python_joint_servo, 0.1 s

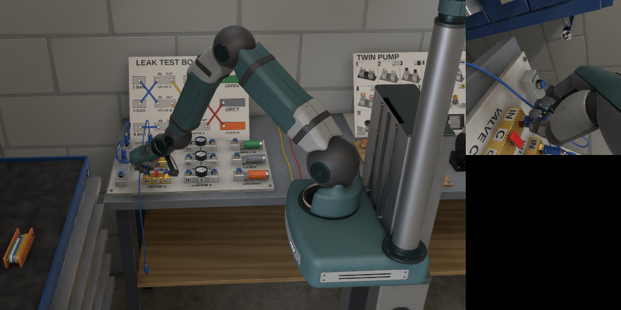R joints 42 48 105 -23 -47, 517 -432 868, -3 -56 -83, 99 -11 4, 1, tips 15 39 123, 23 51 124, 3 57 126. Torso joints 660. Base. Camera 344 1038 1797, -5 -85 -52, -100 6 0
arm.servo_j([0.734, 0.836, 1.834, -0.405, -0.819])
arm.gripper.move(0.001)
arm.move_thumb(0.015, 0.039, 0.123)
arm.move_index(0.023, 0.051, 0.124)
arm.move_middle(0.003, 0.057, 0.126)
torso.move(0.660)
base.move(0.000, 0.000, 0.000)

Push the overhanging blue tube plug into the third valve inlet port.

arm.servo_j([0.734, 0.836, 1.834, -0.407, -0.820])
arm.gripper.move(0.000)
arm.move_thumb(0.018, 0.064, 0.112)
arm.move_index(0.020, 0.040, 0.119)
arm.move_middle(0.005, 0.041, 0.118)
